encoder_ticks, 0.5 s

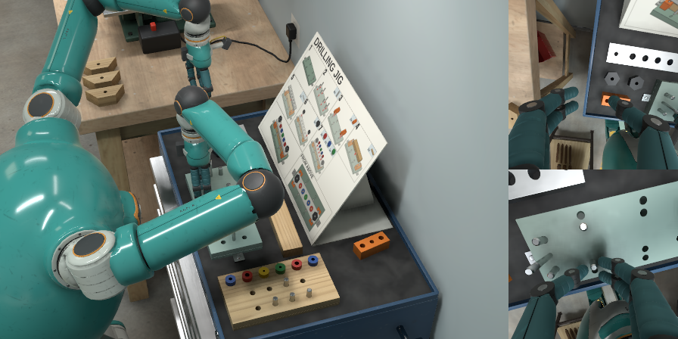R joints 122 35 -71 110 -73 96 28, 346 20 46, 0 -10 -100, -26 -96 9, 14, tips 0 -16 145, 12 15 147, -12 15 146. L joints 132 86 -87 110 -64 96 -38, 434 269 126, 1 0 -100, 0 -100 0, 43, tips 0 31 145, 12 -29 147, -12 -29 147. Torso joints 429. Base. Camera 9 -1226 1313, 25 68 -69, 93 -36 -2
3433,2451,1239,3303,1218,3144,2362,14,0,-16,145,12,15,147,-12,15,146,3545,3030,1053,3297,1319,3144,1612,43,0,31,145,12,-29,147,-12,-29,147,429,0,0,2048

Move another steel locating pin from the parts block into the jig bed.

3438,2547,1262,3293,1254,3184,2368,13,0,-16,146,12,15,146,-12,15,146,3545,3029,1053,3297,1319,3144,1613,43,0,31,146,12,-30,147,-12,-30,147,429,0,0,2048
